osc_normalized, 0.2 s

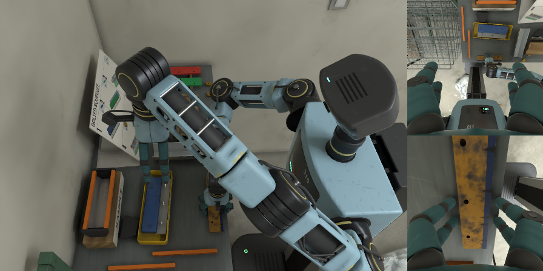R 325 -93 16, 1 -4 -100, -100 -1 -1, 60, tips 19 -38 131, 19 38 131, -19 39 131, -19 -38 131. L 475 17 544, 0 0 -100, 0 -100 0, 112, tips 19 66 131, 19 -66 131, -19 -66 131, -19 66 131. Base. Camera 399 421 1125, -3 -61 -80, -100 4 1

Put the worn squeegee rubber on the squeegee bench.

[0.001, 0.004, 0.076, 0.002, -0.010, 0.000, -0.07, 0.000, 0.000, 0.000, 0.000, 0.000, 0.000, 0.000, 0.000, 0.000, 0.000, 0.000, 0.000, 0.000, 0.000, 0.000, 0.000, 0.000, 0.000, -1.00, 0.000, 0.000, 0.000, 0.000, 0.000, 0.000, 0.000, 0.000, 0.000, 0.000, 0.000, 0.000, 0.000, 0.000, 0.000]
